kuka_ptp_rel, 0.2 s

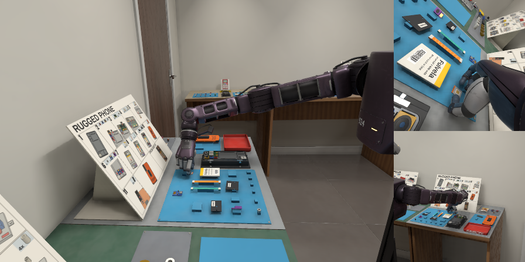R joints 73 19 -82 32 118 -72 -87, 604 -110 5, 0 0 -100, 1 100 0, 14, tips 14 21 91, 15 58 92, 5 37 62, -8 34 55, -18 33 50. Torso joints 617. Base. Camera 432 606 411, 18 -93 -32, -98 -18 -4

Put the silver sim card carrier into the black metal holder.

PTP_REL {A1 -0.35, A2 -0.48, A3 0.15, A4 -0.81, A5 -0.08, A6 0.10, A7 -0.51}
GRIP(13.9)
